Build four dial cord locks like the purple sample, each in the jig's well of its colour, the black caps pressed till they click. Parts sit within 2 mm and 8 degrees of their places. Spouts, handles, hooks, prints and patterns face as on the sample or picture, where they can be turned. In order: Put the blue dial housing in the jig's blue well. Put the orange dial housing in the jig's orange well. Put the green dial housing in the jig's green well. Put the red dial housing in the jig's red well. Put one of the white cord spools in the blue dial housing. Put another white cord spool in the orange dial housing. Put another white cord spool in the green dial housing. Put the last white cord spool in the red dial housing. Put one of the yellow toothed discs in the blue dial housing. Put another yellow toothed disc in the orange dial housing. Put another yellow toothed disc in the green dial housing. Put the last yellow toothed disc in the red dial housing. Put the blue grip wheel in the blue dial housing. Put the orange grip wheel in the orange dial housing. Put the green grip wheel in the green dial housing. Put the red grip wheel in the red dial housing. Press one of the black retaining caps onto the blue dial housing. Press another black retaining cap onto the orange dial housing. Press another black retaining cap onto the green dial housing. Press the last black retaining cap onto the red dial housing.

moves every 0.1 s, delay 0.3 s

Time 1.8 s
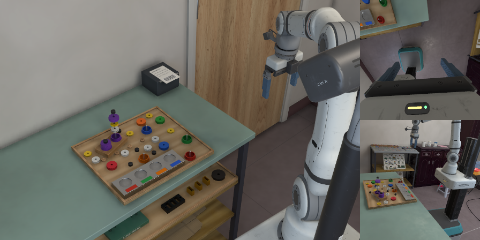C539 R580714556500600500581500559110e590624468

hold
B504500500
B513500500
B524500500
B533500500
B536500500
B532500500
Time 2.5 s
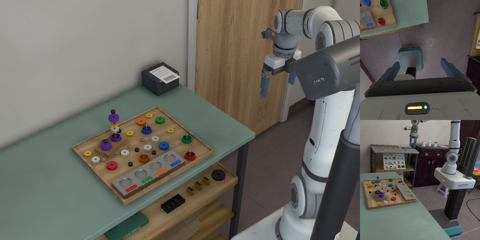C539 R577714560500600501581500559110e586624473

B524500500
B513500500
hold
hold
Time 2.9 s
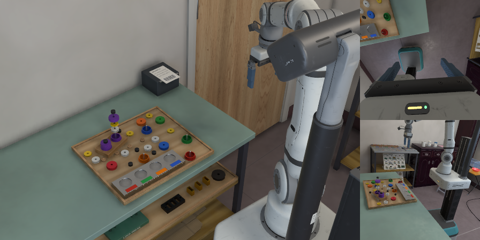C539 R569714572500600500581500559110e579624484

hold
hold
R490506502
R478512504500500500460
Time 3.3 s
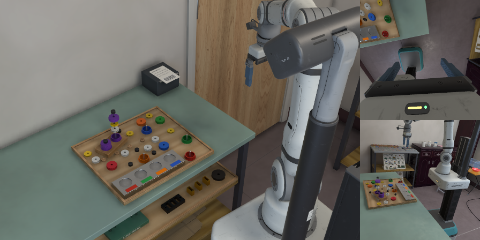C539 R569714572500600500581500559110e578624485

R466519507500500500460
R459524509500500500460
R455525509500500500460
R454525509500500500460
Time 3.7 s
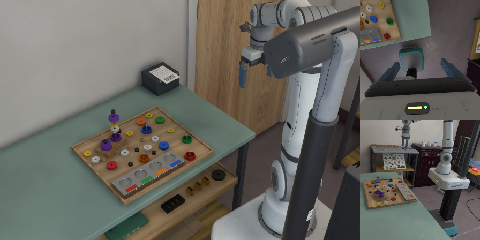C539 R560719574500600500581500559103e576624489

R455526509500500500462
R455526509
R455525509500500501500
R455525510
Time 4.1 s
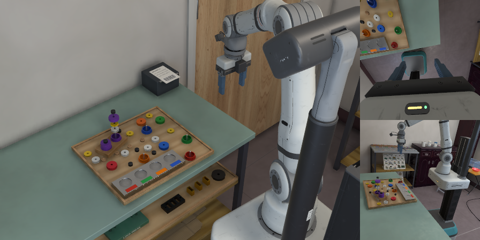C539 R540730578501600500581499559067e568628500

R455526510
R455526509
R455525509
R455525509
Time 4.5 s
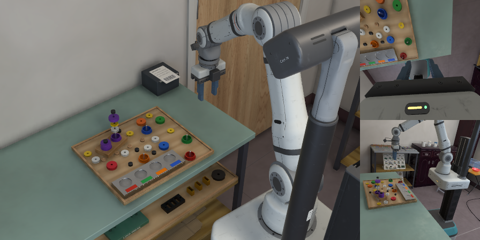C539 R520742582501600500581500559047e557634511

R455525509
R455525509
R455525509
R455526509
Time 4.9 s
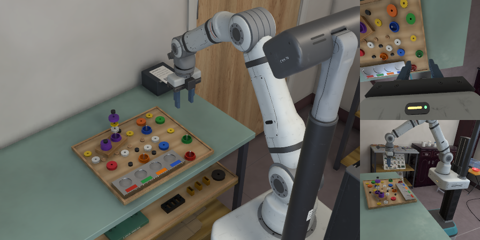C539 R500753585501600500581500559047e545644521

R457527509
R460527509
R470523507
R481518504
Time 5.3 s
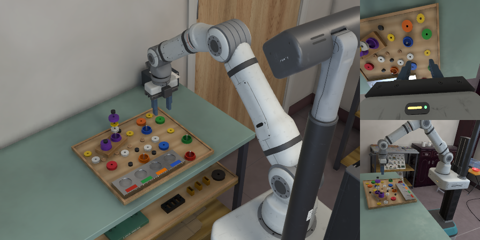C539 R481765589501600500581500559047e531657528

R491510501
hold
hold
hold
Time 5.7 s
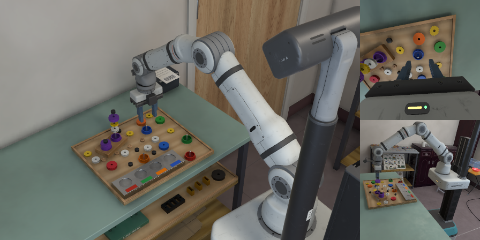C539 R471773591500600500581500559047e525667531

hold
hold
R499510500500501500500
R497521500
R497526500
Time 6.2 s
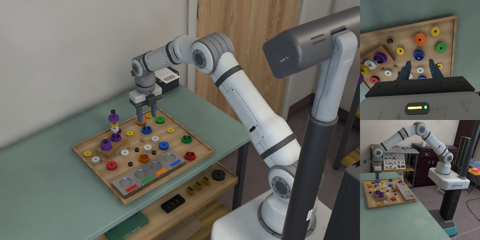C539 R471773591500600500581500559047e525666531

R499524500
R501517499
R500510500
R500504500
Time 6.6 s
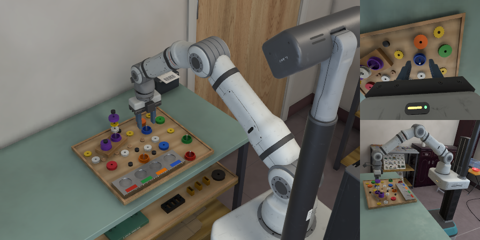C539 R470783591500600500582500558047e522672534

hold
R500500500500500500482
hold
hold
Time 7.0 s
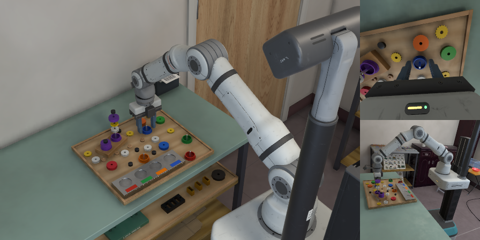C539 R470785591500600500582500558047e521673534

hold
hold
hold
R501498499500500500494
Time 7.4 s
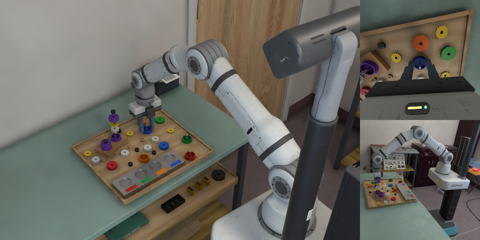C539 R470786591500600500582500558034e521674534

R502490497
R504482493
R511482480
R519486466
R523492459
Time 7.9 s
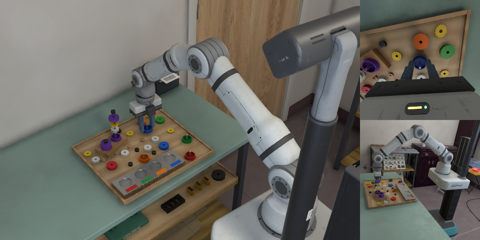C539 R471782590500600500582500558034e523670533

R524496457
R523499457
R523499458
R523499459
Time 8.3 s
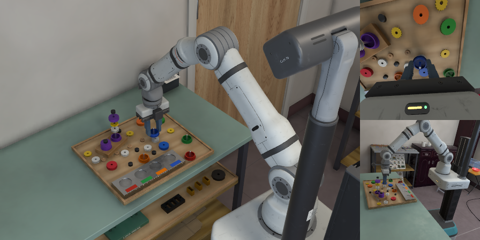C539 R480778573500600500582500558034e528656524

R522500461
R518500469
R512500479
R506502489
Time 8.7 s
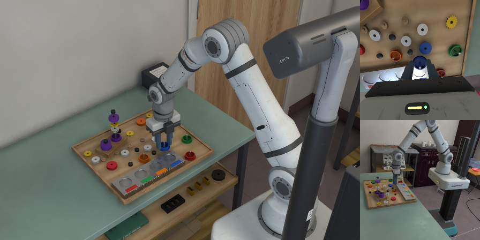C539 R490778556500600500582500558034e533647515

R502504496
R500503500
hold
hold
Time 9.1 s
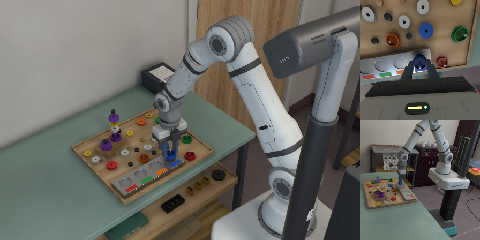C539 R493779550500600500582500558034e534645512

R500500500
hold
R499503500
R498505500
R498505501
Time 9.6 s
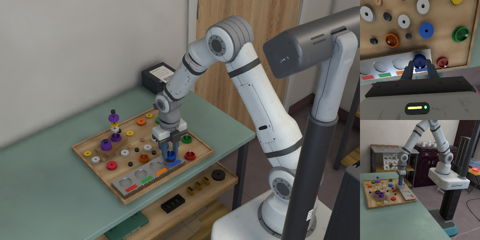C539 R493779550500600500582500558034e534645513

R500504501
R501503500
R500503499
hold
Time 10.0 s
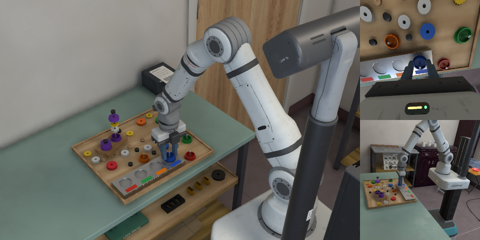C539 R493781550500600500582500558034e532646514

R500502500
hold
hold
R500500500501500500511
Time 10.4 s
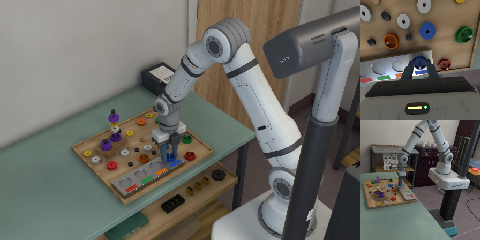C539 R493782550500600500582500558034e532647514

hold
R500499500500500500500
hold
R500498500
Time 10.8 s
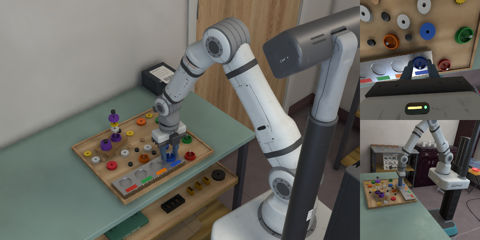C539 R493782550500600501582500558045e532647514

R499490500500501500500
R495481500500503500500
R481479502500509500503
R468484504500514500500
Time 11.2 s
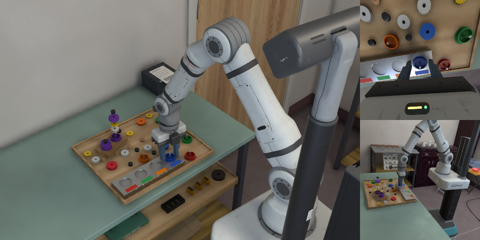C539 R493780550500600500582500557045e533646513

R460493505500516500500
R460499505500516500500
R468504504500514500500
R478506503500510501500
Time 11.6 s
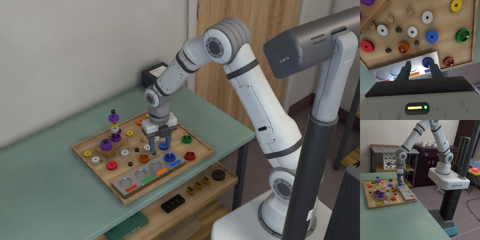C539 R481773551500600500591500542048e530646511

R489504501500505501500
hold
hold
hold
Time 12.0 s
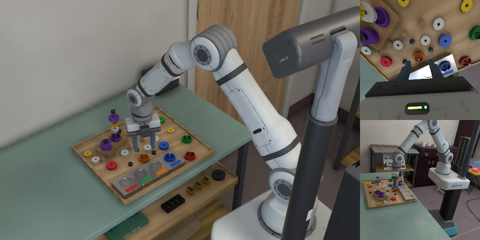C539 R470775552500600500596500527048e524651512

R500511500
R500521499
R501521499
R501514500
R501510500
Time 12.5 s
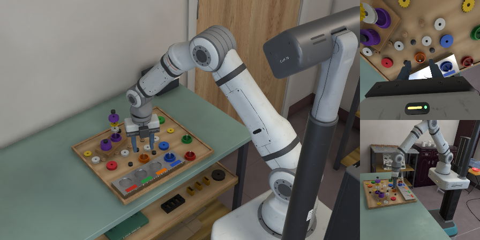C539 R470778552500600500596500527048e522654513

R500508500
R500505500
hold
hold
